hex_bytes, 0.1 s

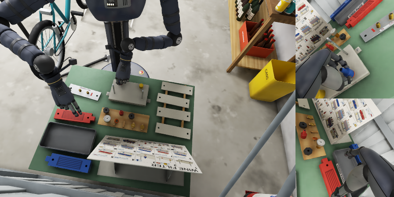R -292 800 348, 0 100 0, 54 0 -84, 96, tips 15 -12 123, 24 105 124, 6 106 125, -10 40 67, -22 39 60. L -88 905 543, -1 100 -2, 22 3 98, 8, tips 17 -30 124, 21 -61 126, 7 -45 63, -10 -43 56, -22 -42 51. Camera 1751, 7 90 44, 100 -8 0

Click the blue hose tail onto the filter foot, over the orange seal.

800800800800800800000800800800800800800800800800800800800800800800800800800800800800FFF7FA80F807800800800800800800800800800800800800
